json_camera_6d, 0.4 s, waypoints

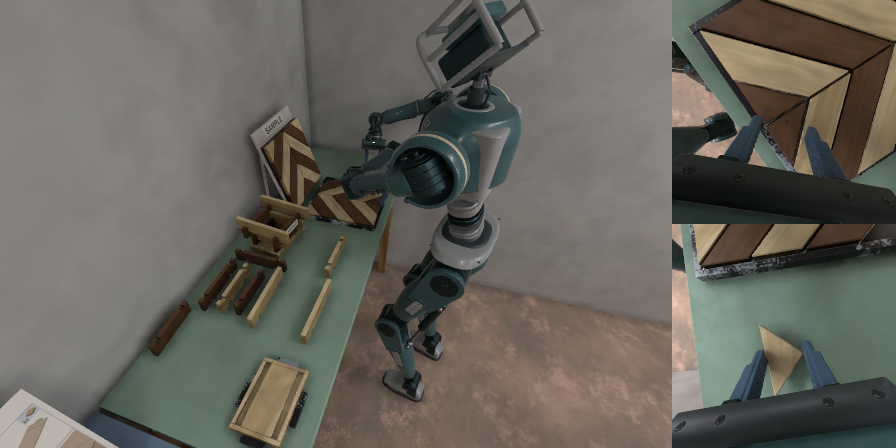R 172 -282 1578, -7 94 33, -98 -13 17, 45. L 173 -113 1364, -25 80 55, -45 -60 66, 55. Base. Camera 837, -2 -77 -64
{"right": {"position": [0.172, -0.282, 1.578], "rotation": [-0.208, 0.314, -0.926, -0.976, -0.130, 0.175], "gripper": 0.045}, "left": {"position": [0.173, -0.113, 1.364], "rotation": [-0.859, 0.084, -0.506, -0.449, -0.600, 0.663], "gripper": 0.055}, "base": [0.000, 0.000, 0.000]}

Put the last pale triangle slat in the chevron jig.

{"right": {"position": [0.173, -0.299, 1.565], "rotation": [-0.209, 0.312, -0.927, -0.976, -0.130, 0.177], "gripper": 0.036}, "left": {"position": [0.172, -0.125, 1.355], "rotation": [-0.859, 0.084, -0.505, -0.449, -0.598, 0.664], "gripper": 0.055}, "base": [0.000, 0.000, 0.000]}
